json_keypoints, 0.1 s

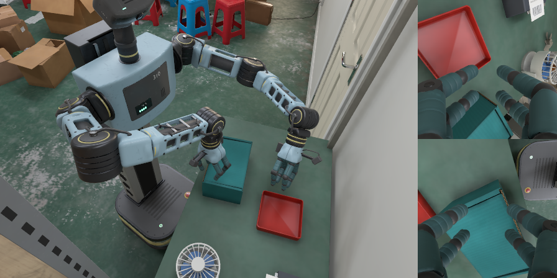R 417 -35 166, 6 1 -100, -100 6 -6, 45, tips 19 -31 131, 19 31 131, -19 31 131, -19 -31 131. L 628 55 168, 14 -58 -80, -10 -81 57, 21, tips 19 19 131, 19 -19 131, -19 -19 131, -19 19 131. Base. Camera 703 -455 911, -38 53 -76, 80 60 1
{"right": {"points": [408.9, -36.1, 285.4, 449.2, -37.0, 167.7, 384.0, -33.0, 163.6], "thumb": [18.9, -30.7, 130.9], "index": [18.6, 31.0, 130.9], "middle": [-18.6, 31.1, 131.4], "ring": [-18.6, -31.4, 131.3]}, "left": {"points": [611.5, 124.8, 264.3, 626.0, 38.4, 179.9, 630.3, 71.8, 156.3], "thumb": [18.6, 18.6, 130.9], "index": [18.6, -18.7, 131.1], "middle": [-18.6, -18.8, 131.0], "ring": [-18.6, 19.0, 131.1]}, "base": [0.0, 0.0, 0.000]}

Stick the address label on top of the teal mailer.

{"right": {"points": [447.1, -55.9, 302.9, 494.1, -63.5, 188.1, 434.2, -38.9, 180.4], "thumb": [18.9, -31.2, 131.0], "index": [18.6, 30.6, 131.2], "middle": [-18.6, 31.0, 131.5], "ring": [-18.6, -31.7, 131.6]}, "left": {"points": [611.8, 124.6, 264.1, 626.2, 37.9, 179.8, 630.5, 71.7, 156.0], "thumb": [18.6, 18.9, 131.0], "index": [18.6, -19.0, 131.2], "middle": [-18.6, -19.1, 131.1], "ring": [-18.6, 19.4, 131.2]}, "base": [-0.1, -0.1, 0.000]}
